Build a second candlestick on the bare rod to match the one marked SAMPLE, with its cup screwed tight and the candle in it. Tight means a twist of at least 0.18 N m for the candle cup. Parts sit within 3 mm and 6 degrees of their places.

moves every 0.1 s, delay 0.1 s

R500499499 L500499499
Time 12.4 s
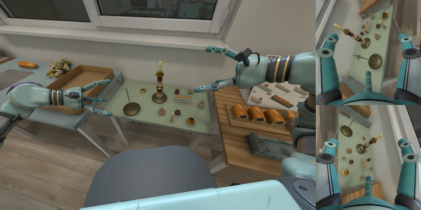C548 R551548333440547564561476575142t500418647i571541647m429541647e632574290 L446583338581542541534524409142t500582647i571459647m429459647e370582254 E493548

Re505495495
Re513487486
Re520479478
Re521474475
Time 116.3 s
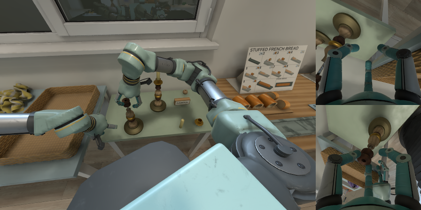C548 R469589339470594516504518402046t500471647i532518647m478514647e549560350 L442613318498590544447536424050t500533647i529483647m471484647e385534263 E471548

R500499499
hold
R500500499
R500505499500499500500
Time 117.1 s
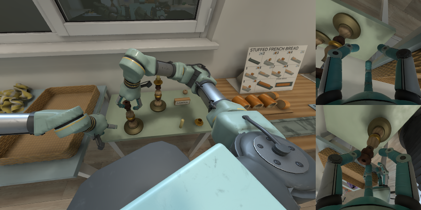C548 R469595339469594515505518402045t500471647i532518647m478514647e550564350 L442613318498590544447536424050t500533647i529483647m471484647e385534263 E471548

R501511499500500500500
R500506499
hold
hold
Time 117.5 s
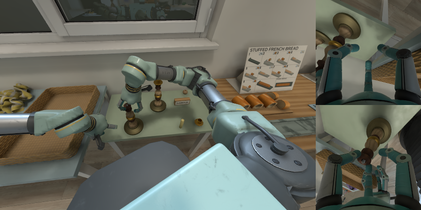C548 R469599339469594515505517402045t500471646i532518647m478514647e551566350 L442613318498590544447536423050t500533647i529483647m471484647e385534263 E471548

hold
Rt500501500m501498500
Rt500501500m500499500
Rt500499500i501500500m499500500
Rt500498500i502501500m498500500
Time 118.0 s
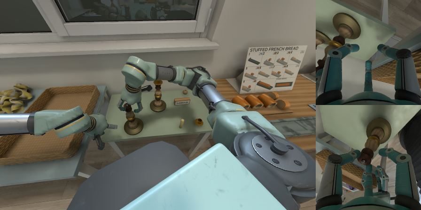C548 R469599339469594515505517402047t500470647i532518647m477516647e551566350 L441613318498590544447536424050t500533647i529483647m471484647e385534263 E471548

Rt500497500i504502500m497501500
R501497499t500496500i505503500m496502500
R505491498501496499500t500495500i502502500m492504500
R511485499502492497500i499500500m494503499
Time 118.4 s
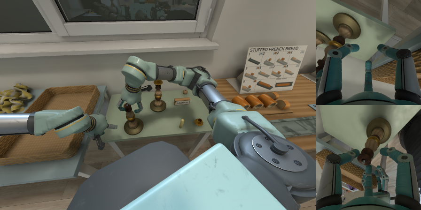C548 R470598339469594515506518402056t500466647i536520647m473517647e551565350 L442613318498590544447536423050t500533647i529483647m471484647e385534263 E471548

R522485501503487495500i496498500m495501499
R533491503504483494500
R546501506504480493500
R555511508504478493500
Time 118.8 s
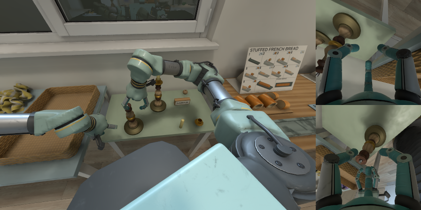C548 R480595340473595514527521406058t500463647i532519647m468518646e561559350 L442613318498590544447536424050t500533647i529483647m471484647e385534263 E471548

R559518510504477492500
R560521509503477492500
R559521508503476492500
R559520508503475493500
